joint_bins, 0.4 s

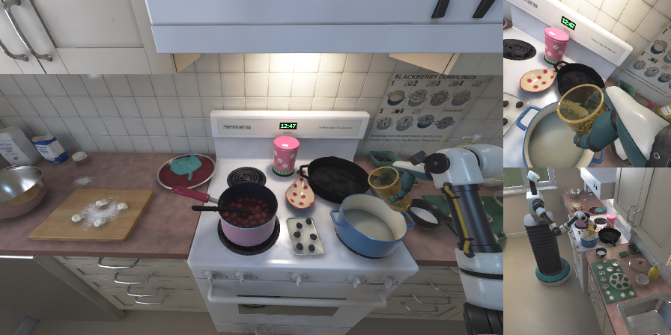R joints 32 43 98 52 -89 12, 532 -413 1127, 0 20 -98, 100 -1 0, 63, tips 15 9 124, 21 85 125, 4 88 125, -13 88 121, -28 80 109. Torso joints 449. Base. Head 2 38. Camera 78 -4 1564, 79 3 -62, 3 -100 0

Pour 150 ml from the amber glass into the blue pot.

150 100 107 146 131 153 127 128 128 128 128 128 128 128 128 128 128 128 128 128 128 128 128 128 128 128 128 128
